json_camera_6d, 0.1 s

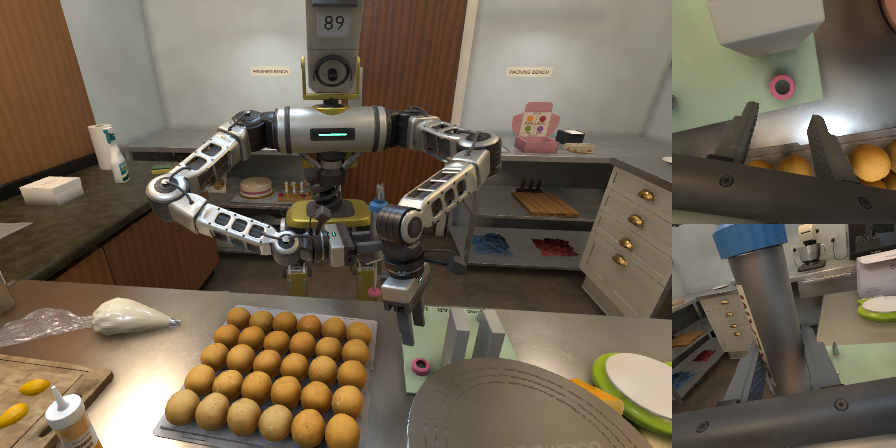R 101 37 775, 99 -7 14, 16 43 -89, 33. L 143 193 647, 18 93 33, -52 38 -77, 47. Base. Camera 560, 0 -90 -44
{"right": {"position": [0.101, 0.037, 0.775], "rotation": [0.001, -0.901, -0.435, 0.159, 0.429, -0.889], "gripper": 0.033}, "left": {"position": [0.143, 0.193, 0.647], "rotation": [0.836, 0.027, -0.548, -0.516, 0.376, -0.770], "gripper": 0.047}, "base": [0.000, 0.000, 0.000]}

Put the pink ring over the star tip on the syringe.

{"right": {"position": [0.101, 0.036, 0.775], "rotation": [0.000, -0.900, -0.435, 0.159, 0.429, -0.889], "gripper": 0.000}, "left": {"position": [0.150, 0.213, 0.652], "rotation": [0.873, -0.002, -0.488, -0.449, 0.392, -0.803], "gripper": 0.047}, "base": [0.000, 0.000, 0.000]}
